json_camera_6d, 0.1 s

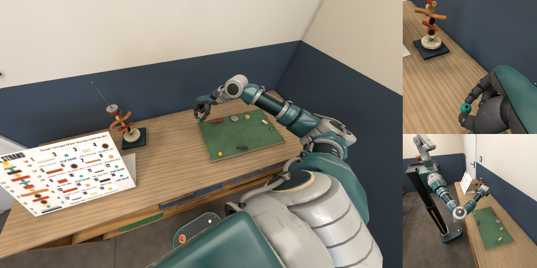R -10 -76 631, -25 76 60, -74 -55 39, 6, tips 15 32 124, 15 62 125, 7 43 71, -10 41 63, -21 39 57. Base. Head -28 55. Camera 687, 0 -57 -82
{"arm": {"position": [-0.010, -0.076, 0.631], "rotation": [-0.622, 0.345, -0.703, -0.741, -0.549, 0.386], "gripper": 0.006, "thumb": [0.015, 0.032, 0.124], "index": [0.015, 0.062, 0.125], "middle": [0.007, 0.043, 0.071], "ring": [-0.010, 0.041, 0.063], "little": [-0.021, 0.039, 0.057]}, "base": [0.000, 0.000, 0.000], "head": [-0.481, 0.955]}

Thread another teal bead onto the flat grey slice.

{"arm": {"position": [-0.058, -0.097, 0.605], "rotation": [-0.640, 0.331, -0.694, -0.723, -0.565, 0.398], "gripper": 0.002, "thumb": [0.015, 0.034, 0.124], "index": [0.015, 0.060, 0.124], "middle": [0.007, 0.044, 0.071], "ring": [-0.010, 0.041, 0.063], "little": [-0.021, 0.039, 0.057]}, "base": [0.000, 0.000, 0.000], "head": [-0.480, 0.955]}
